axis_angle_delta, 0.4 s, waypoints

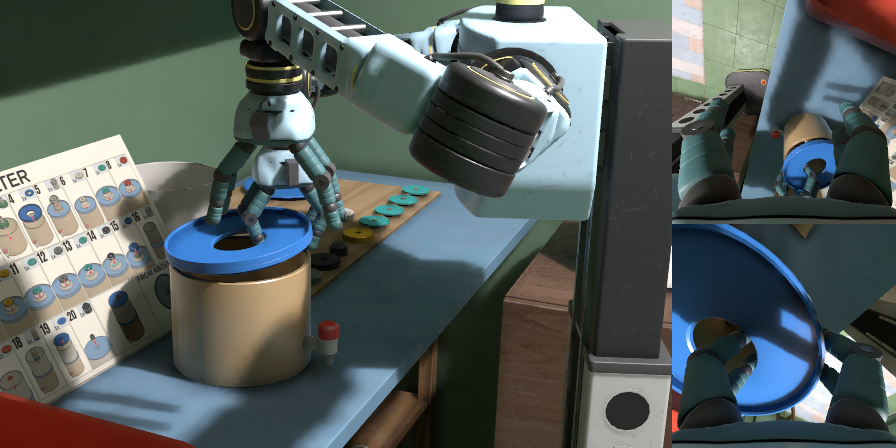R 354 19 171, 0 0 -100, -94 -34 0, 51, tips 18 -35 130, 19 32 130, -19 33 130, -19 -36 131. L 330 285 296, 0 0 -100, 100 -5 0, 112, tips 18 66 131, 19 -66 131, -19 -66 131, -19 66 131. Base. Camera 182 1366 640, 7 -95 -31, -100 -8 1

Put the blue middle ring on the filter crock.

right position: -0.1 0.0 -0.8; rotation: 0.52 0.70 0.49 0.2; gripper: 3.5; thumb: 0.0 1.8 -0.4; index: -0.2 -2.5 -0.7; middle: -0.2 -2.5 -0.6; ring: -0.2 3.0 -0.9
left position: 0.0 0.0 0.0; rotation: 0.95 -0.31 -0.04 0.1; index: 0.0 0.0 0.0; middle: 0.0 0.0 0.0; ring: 0.0 0.0 0.0
base: 0.0 0.0 0.0
